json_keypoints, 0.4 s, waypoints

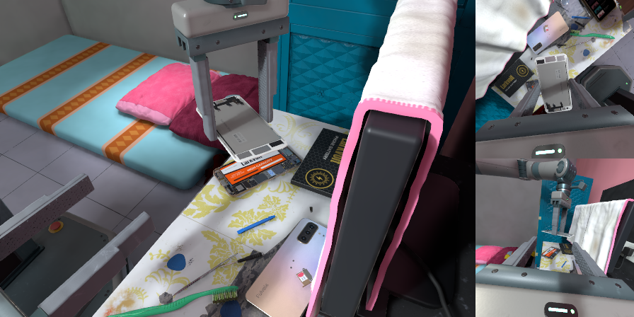R 577 1 171, 18 98 0, 98 -18 0, 92. L 635 205 160, 3 -5 -100, -62 -78 2, 76. Camera 823 -152 460, -35 65 -68, 90 43 -5
{"right": {"points": [556.4, -117.3, 171.6, 522.3, 10.6, 171.2, 632.5, -9.0, 171.5]}, "left": {"points": [631.5, 211.6, 279.9, 604.9, 167.7, 161.2, 665.0, 243.2, 159.1]}}

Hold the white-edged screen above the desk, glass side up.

{"right": {"points": [556.3, -117.6, 171.7, 522.2, 10.4, 171.3, 632.5, -9.3, 171.7]}, "left": {"points": [613.0, 152.0, 297.0, 568.9, 135.2, 177.4, 657.2, 163.1, 176.7]}}
